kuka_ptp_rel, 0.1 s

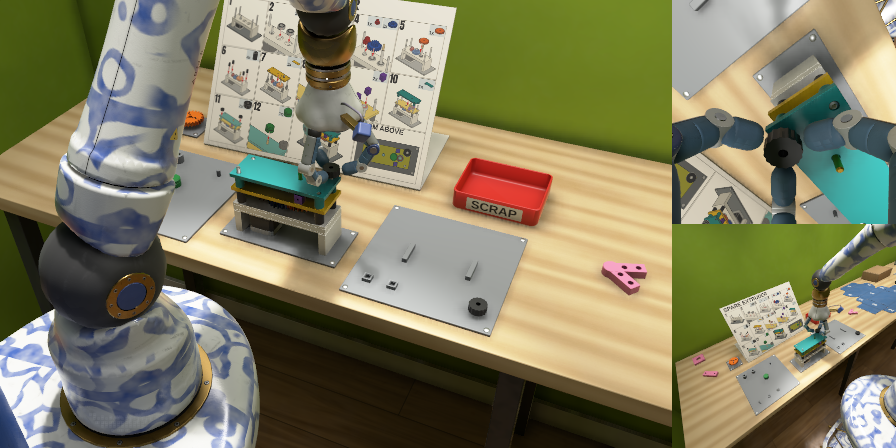R joints 31 22 23 112 -12 48 -108, 469 -85 116, 1 0 -100, -29 96 0, 30, tips 0 -24 133, 20 12 132, -20 11 133. Torso joints 503. Base. Camera -343 -363 694, 75 25 -62, 31 -95 -1

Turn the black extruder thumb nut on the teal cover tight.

PTP_REL {A1 2.64, A2 0.57, A3 3.22, A4 0.05, A5 -1.55, A6 0.23, A7 -10.04}
GRIP(30.9)
